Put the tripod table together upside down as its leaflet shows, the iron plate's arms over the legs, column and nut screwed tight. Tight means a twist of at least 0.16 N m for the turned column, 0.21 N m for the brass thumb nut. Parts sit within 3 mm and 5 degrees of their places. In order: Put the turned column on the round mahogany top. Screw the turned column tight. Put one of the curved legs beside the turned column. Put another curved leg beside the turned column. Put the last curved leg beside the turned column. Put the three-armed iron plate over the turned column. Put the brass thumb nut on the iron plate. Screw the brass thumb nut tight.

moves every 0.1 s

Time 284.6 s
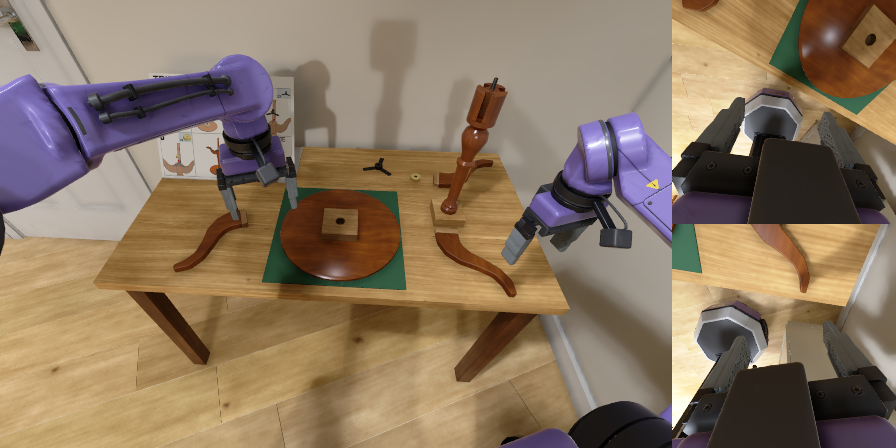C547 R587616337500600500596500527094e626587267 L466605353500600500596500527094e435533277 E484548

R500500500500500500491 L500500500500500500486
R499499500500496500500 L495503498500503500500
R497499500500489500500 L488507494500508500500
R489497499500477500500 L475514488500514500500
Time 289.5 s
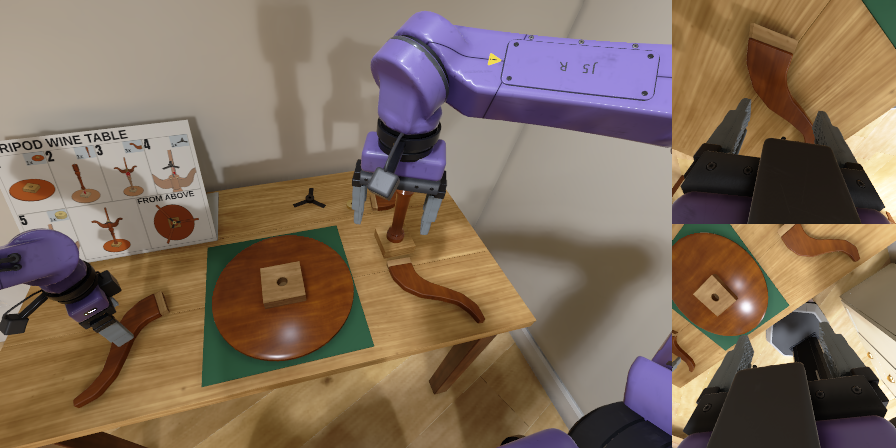C548 R519588329500600500598500478085e597536296 L393650319500600500566500425080e378549249 E484548

B530499473
L499498497 B515500487
R498498497
L499498496
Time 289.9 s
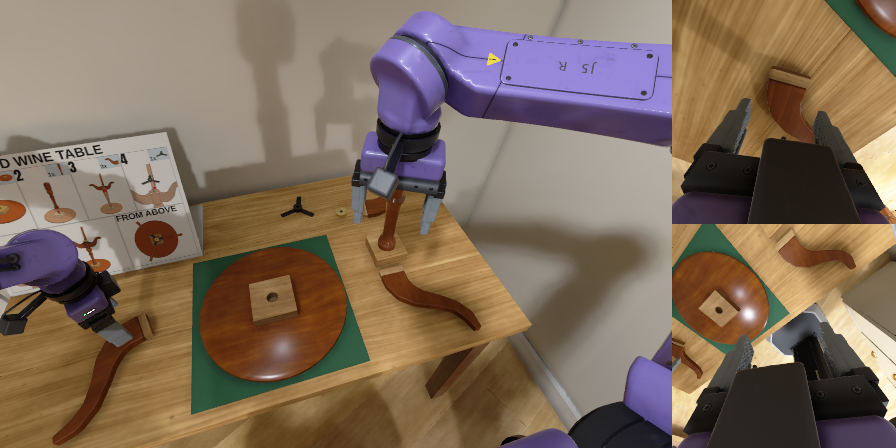C547 R519588329500600500598500478085e596536297 L392649319500600500566500425080e378549250 E484548

hold
hold
hold
hold
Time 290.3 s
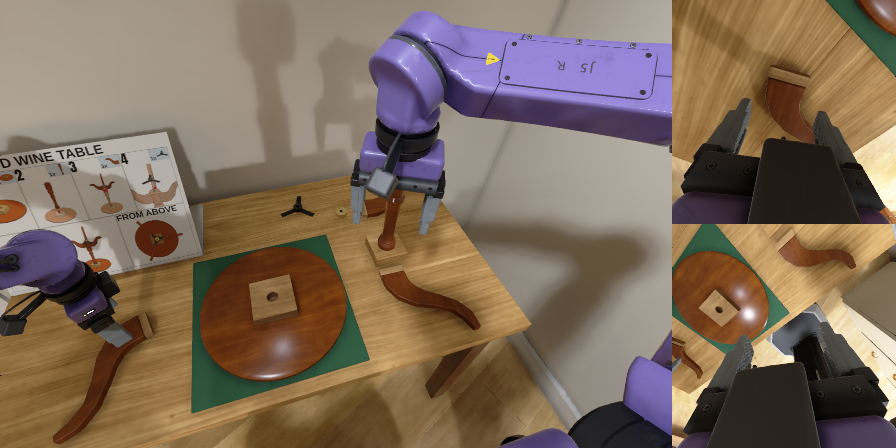C548 R519588329500600500598500478085e596535297 L392650319500600500566500425080e378549250 E484548

hold
E504503
E522514
E546530
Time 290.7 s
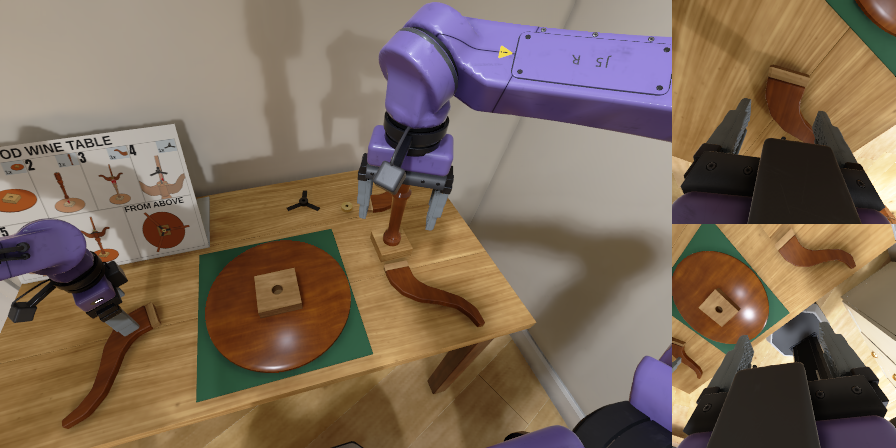C549 R523587329500600500596500474085e599535293 L396649324500600500562500422080e379549256 E487549

E563541
E558537
hold
hold
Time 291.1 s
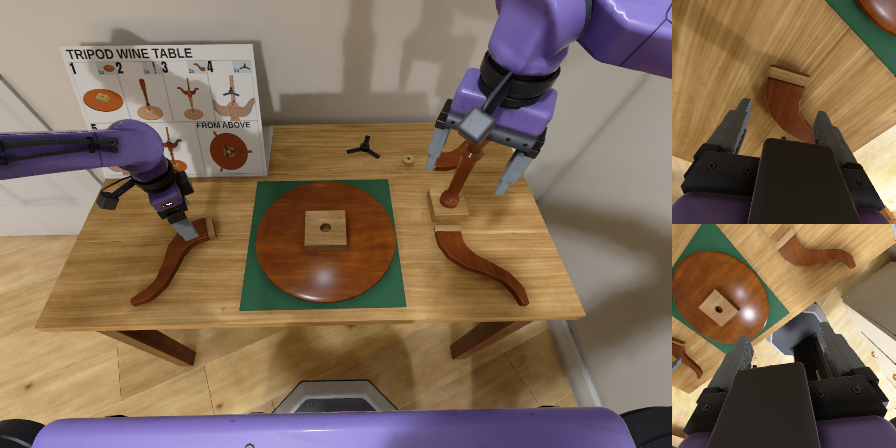C557 R543584323500600500589500454085e610532273 L418646346500600500545500410080e387546282 E499557

hold
hold
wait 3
R501496505501503503500
R502492513503506507500
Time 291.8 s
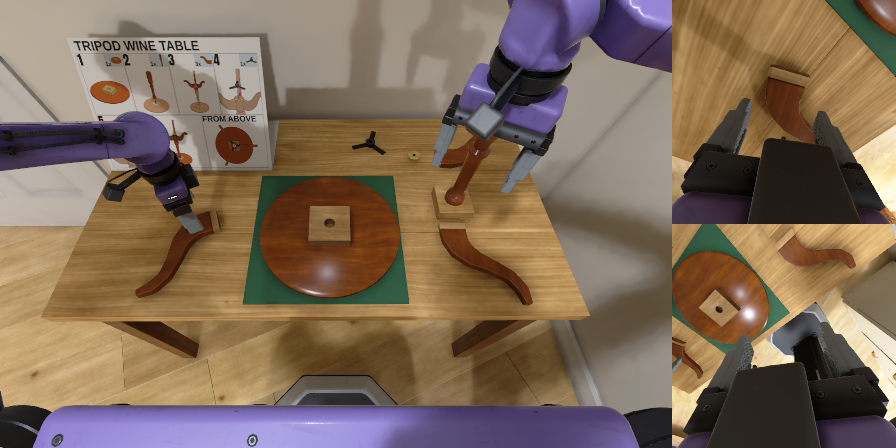C558 R545584323500600500588500452085e611532270 L421646347500600500543500410080e388546284 E500558

R504483526503511511500
R507475537503516513500
R513467547501523512500
R518465552499529509500
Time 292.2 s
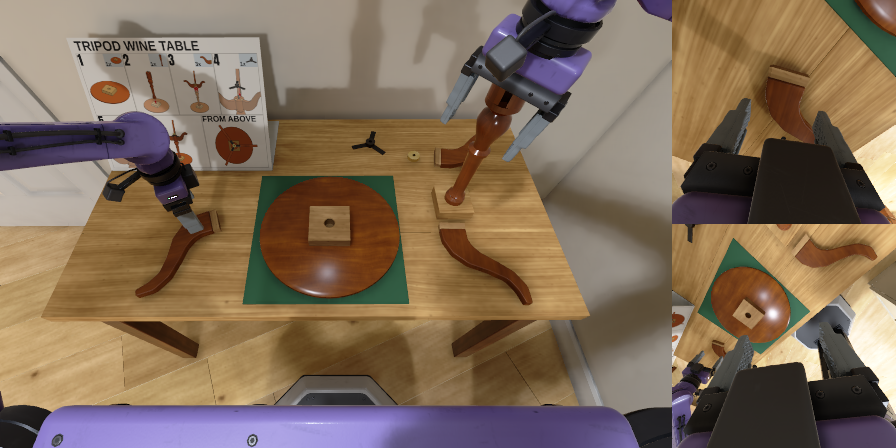C558 R547577333487599505578513439085e612534271 L420646347500600500543500410080e388546285 E500558

R525466553496535504500
R531470552494540499500
R536477547492541494500
R537485540492540490500
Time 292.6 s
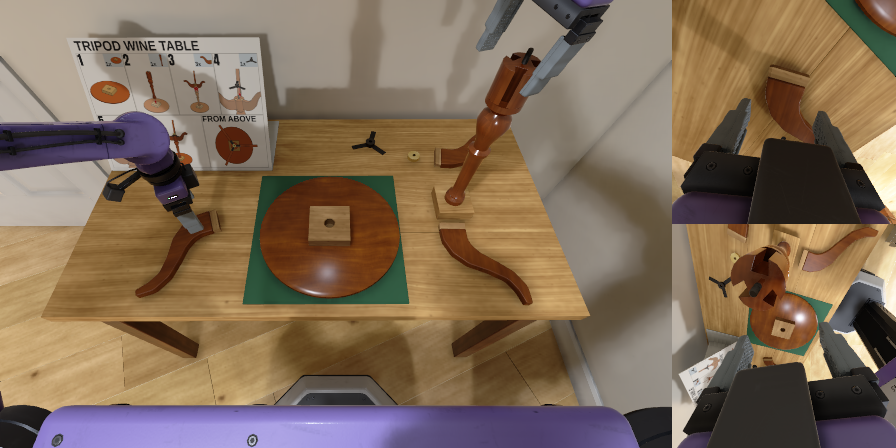C558 R557565352485599505543511410085e602529278 L420646347500600500543500410080e388546284 E500558

R532493529494533490500
R525499520496525491500
R516503511498515493500
R509505505499508495500
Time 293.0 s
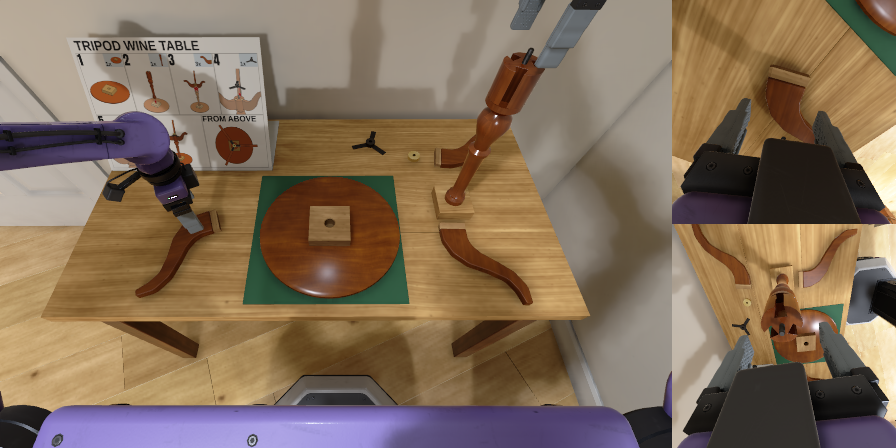C558 R568563363498600500504500400085e592527284 L421646347500600500543500410080e388546284 E500558

hold
hold
R500500500
hold
hold
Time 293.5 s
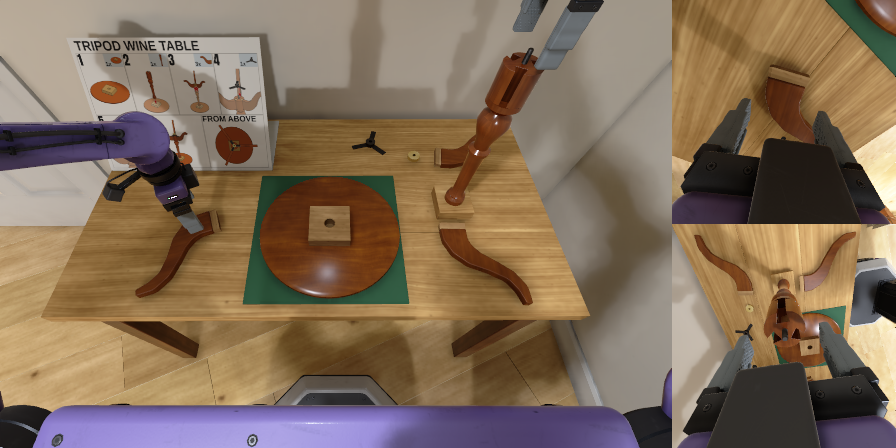C558 R569564363500600500502500400085e592527284 L421646347500600500543500410080e388546284 E500558

R499507500
R499516499500501500500
R500528499
R500536499499501500500
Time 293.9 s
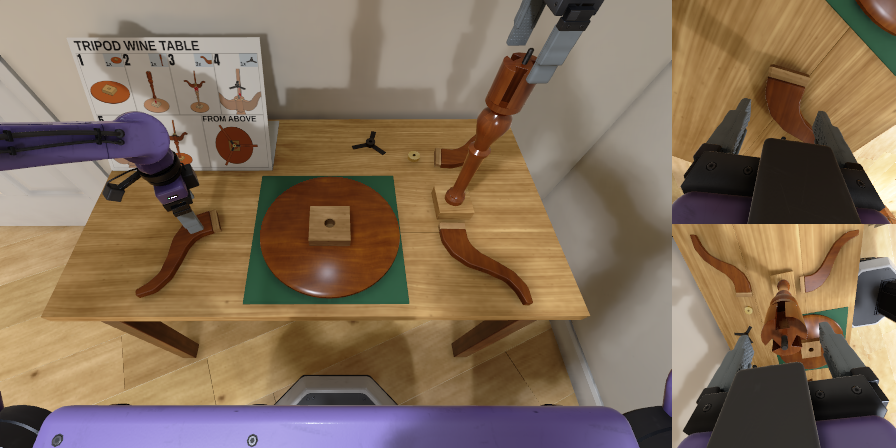C558 R569571363500600500501500400085e595529284 L421646347500600500543500410080e388546285 E500558

R500537500
R500533500
R500523500
R500514499
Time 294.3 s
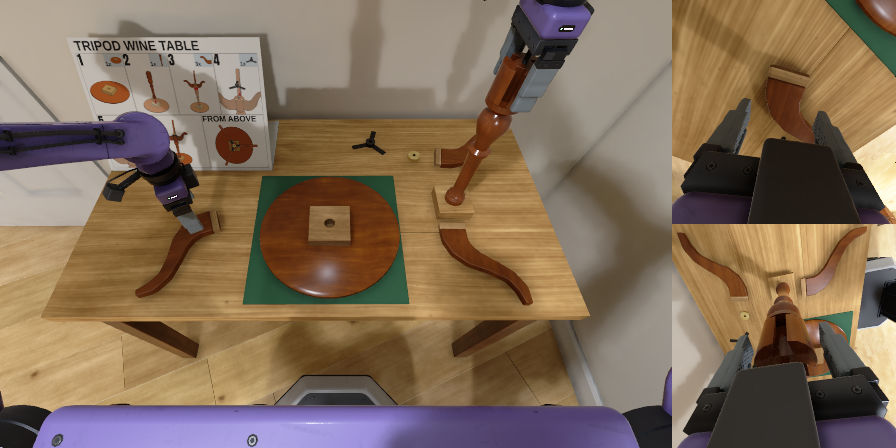C558 R569582363500600499500499400085e598533285 L420646347500600500543500410080e388546284 E500558

R500506499
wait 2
R500500500
hold
R500500500500500500460
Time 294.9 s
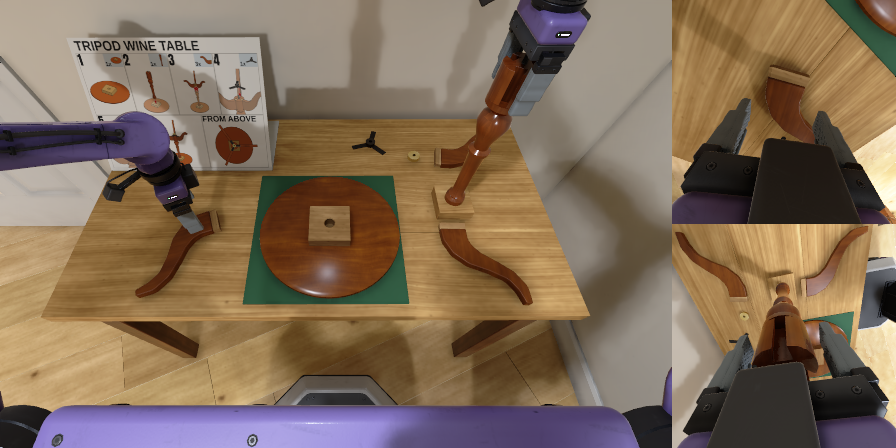C558 R569583363500600499500499400085e599534285 L420646347500600500543500410080e388546284 E500558

R500500500500500500460
R500500500500500500460
R500500500500500500460
R500499500500500500490
R500495500500500500490
R500490499500500500490
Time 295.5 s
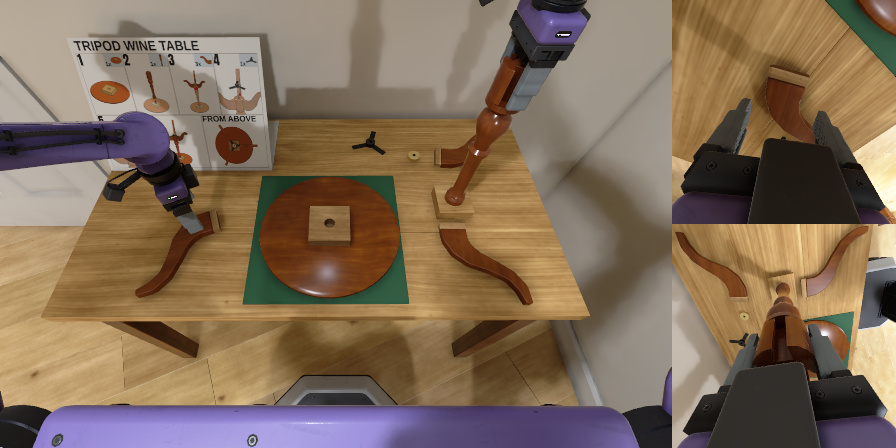C558 R569583363500600499501499400060e599534285 L420646347500600500543500410080e388546284 E500558

R500482499
R498478499
R492477498501498503500
R482481495502497506500
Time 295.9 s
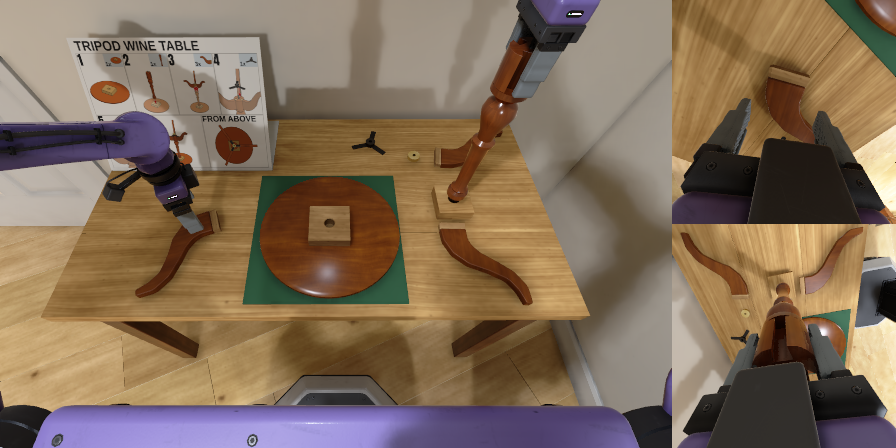C558 R568577363500600499501499400060e597531285 L420646347500600500543500410080e388546284 E500558

R466485490503494510500
R450488486504493512500
R437491483504491514500
R429493482504492514500
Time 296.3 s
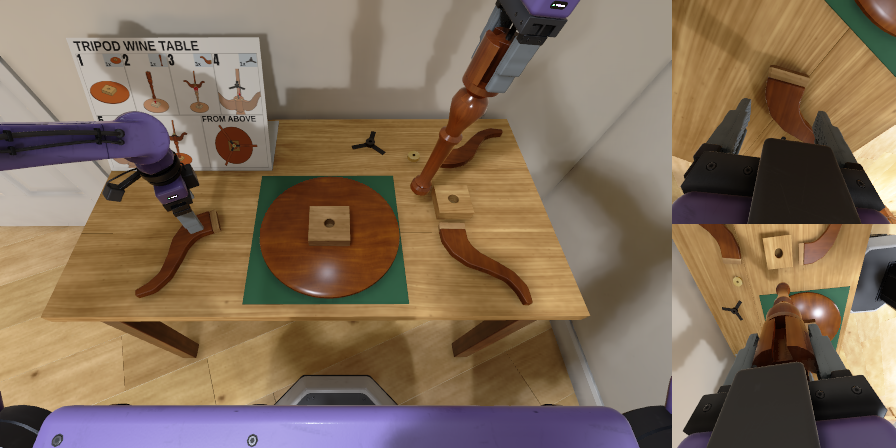C558 R552572359485599504509505401060e599532283 L420646347500600500543500410080e388546284 E500558

R427494481503493511500
R427494482502496507500
R428495482500499501500
R429496483498503496500
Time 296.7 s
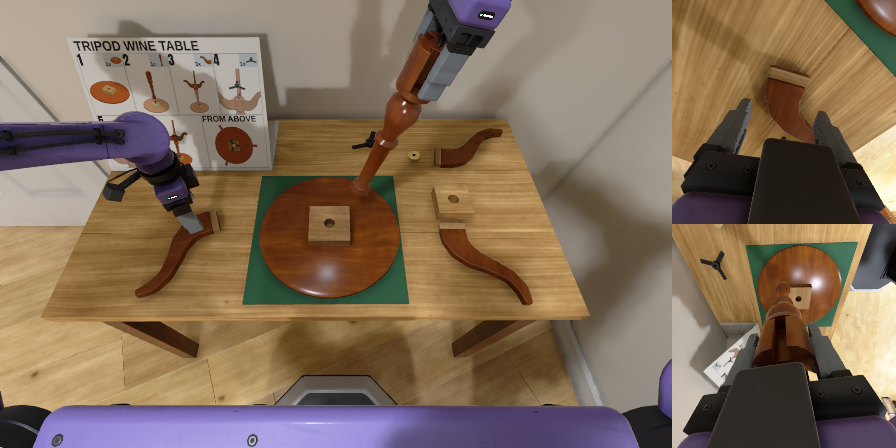C558 R525570352475597506514509401060e593531287 L420646347500600500543500410080e388546284 E500558

R433498483497506490500
R439499485497508487500
R450501487497508487500
R462503489497507489500
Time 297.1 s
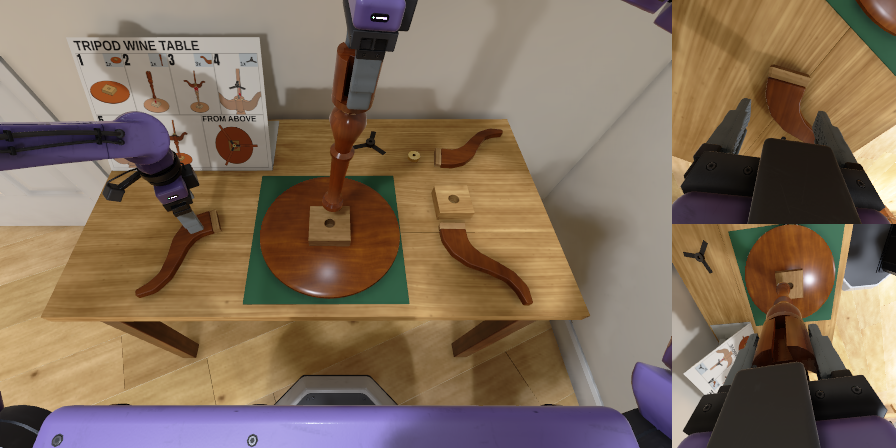C558 R505570347488599503508504400060e572525291 L421646347500600500543500410080e388546284 E500558

R475505492498505492500
R485506494499504494500
R492505497
R497504498499502498500
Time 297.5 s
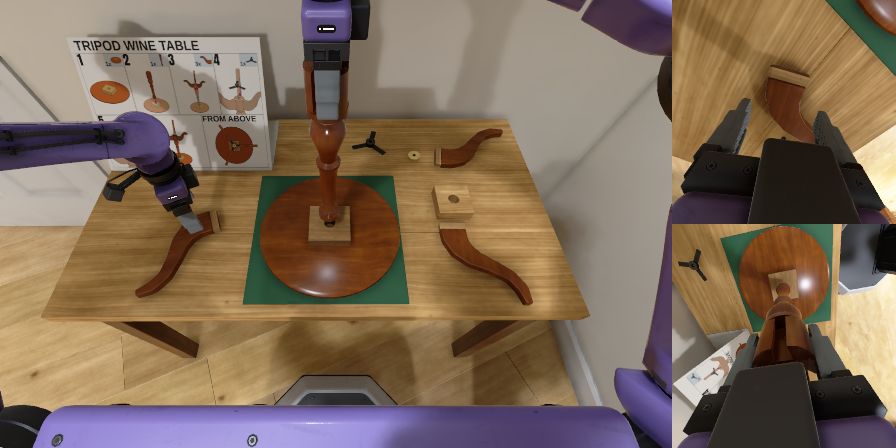C558 R496572344499600500501500400060e562525292 L421646347500600500543500410080e388546284 E500558

hold
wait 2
R500499499
hold
R500502499501501500500
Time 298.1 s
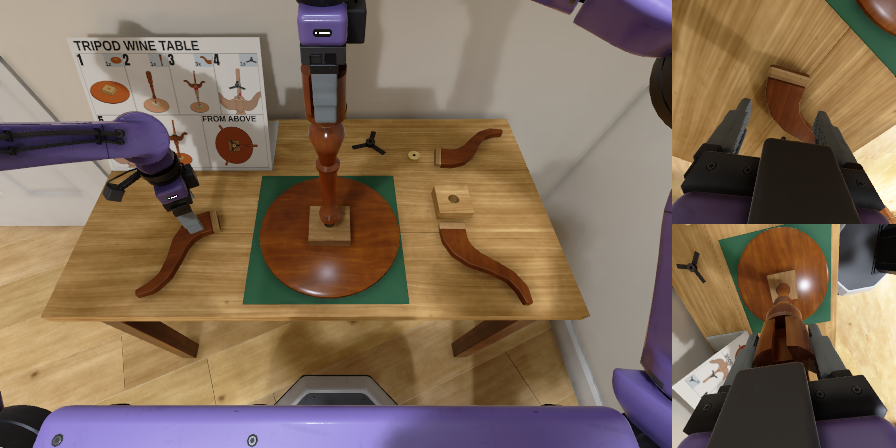C558 R495573344500600500500500400060e561525292 L421646347500600500543500410080e388546284 E500558

R500505499
R500507499
R500506499
R500505500
